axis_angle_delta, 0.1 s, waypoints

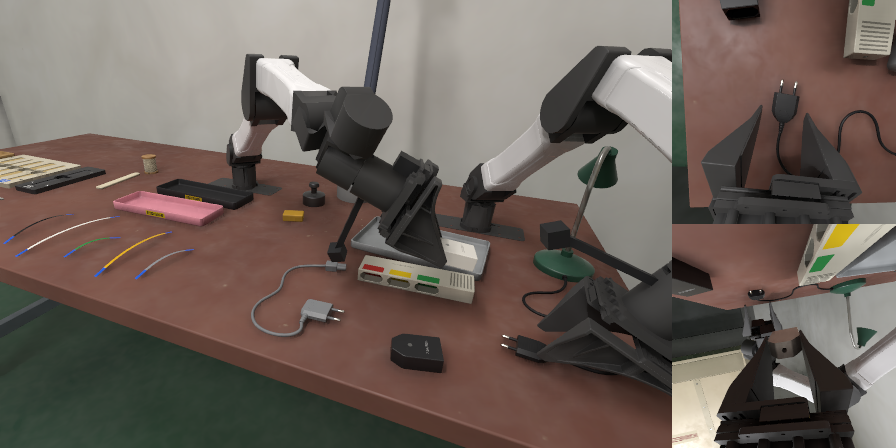R 409 244 897, -15 89 -43, -99 -17 -1, 39. L 447 392 834, -5 -43 -90, -99 11 1, 54. Camera 869 266 1135, -85 -31 -42, -36 93 4

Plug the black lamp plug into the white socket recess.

right position: -0.1 0.0 0.0; rotation: -0.28 0.63 -0.73 0.4; gripper: 3.0
left position: 0.0 0.2 -1.9; rotation: 0.20 0.77 0.61 1.1
